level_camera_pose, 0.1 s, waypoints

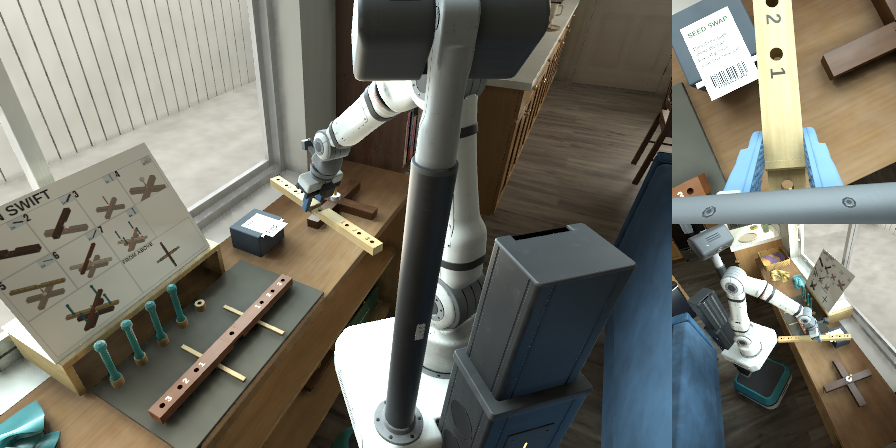R -69 602 968, -26 92 29, 76 1 64, 32. Base. Camera 773, 0 57 82, 100 1 0
R483651492474592529576501564032 B500500500

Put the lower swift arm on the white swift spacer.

R491651515491592538597500523000 B500500501
